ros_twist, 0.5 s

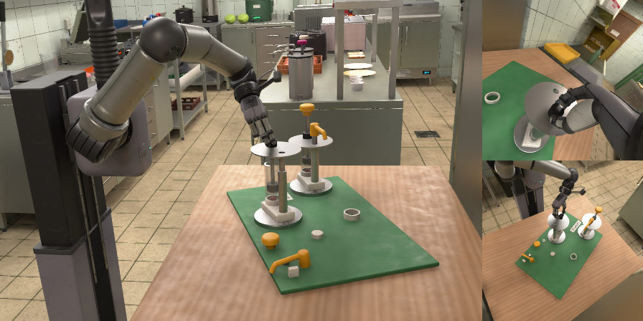R 450 -21 208, 34 0 -94, 13 -99 5, 18, tips 13 25 104, 20 56 105, 6 56 105, -8 36 47. Base. Camera 598 -1201 583, -17 93 -34, 98 17 -5

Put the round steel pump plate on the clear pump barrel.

twist: {linear: {x: 0.001, y: -0.001, z: -0.016}, angular: {x: 0.01, y: 0.00, z: -0.02}}
gripper: {position: 0.003}
thumb: {thumb_x: 0.000, thumb_y: 0.000, thumb_z: 0.000}
index: {index_x: 0.000, index_y: 0.000, index_z: 0.000}
middle: {middle_x: 0.000, middle_y: 0.000, middle_z: 0.000}
ring: {ring_x: 0.000, ring_y: 0.000, ring_z: 0.000}
cmd_vel: {linear: {x: 0.000, y: 0.000}, angular: {z: 0.000}}
